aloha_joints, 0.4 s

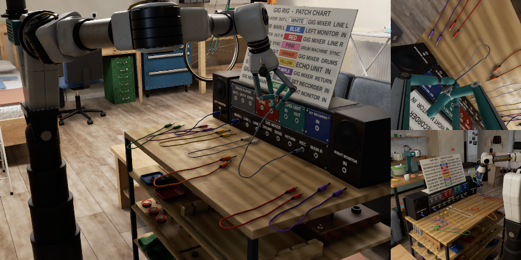R joints 115 72 -115 112 84 -71 -72, 597 -417 199, 32 1 -95, -37 92 -11, 28, tips 0 -10 175, -38 -22 122, -6 5 173. Torso joints 410. Base. Camera -213 -1421 569, 45 84 -31, 88 -48 -2
[2.007, 1.255, -2.004, 1.958, 1.472, -1.241, -1.262, 0.16, 0.000, -0.010, 0.175, -0.038, -0.022, 0.122, -0.006, 0.005, 0.173, 0.410, 0.000, 0.000, 0.000]

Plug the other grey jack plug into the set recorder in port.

[1.902, 1.197, -2.049, 1.762, 1.469, -1.100, -1.351, 0.07, 0.000, -0.008, 0.175, -0.038, -0.022, 0.122, -0.003, 0.001, 0.171, 0.411, 0.000, 0.000, 0.000]
